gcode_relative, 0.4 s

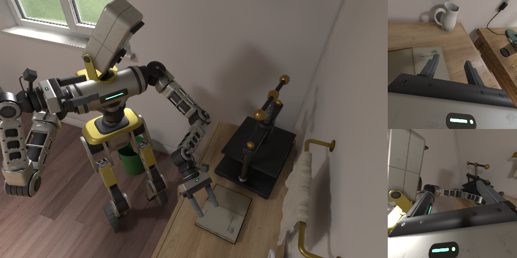R 279 -113 1314, 1 100 -7, 100 -1 1, 110. L 641 88 926, 85 -2 -53, 5 -99 11, 61. Camera 977 -226 1731, -59 43 -68, 58 81 1

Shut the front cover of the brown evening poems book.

T2 G91 G1 X53.5 Y64.5 Z-35.2 A-1.6 B7.8 C10.4 S53.5
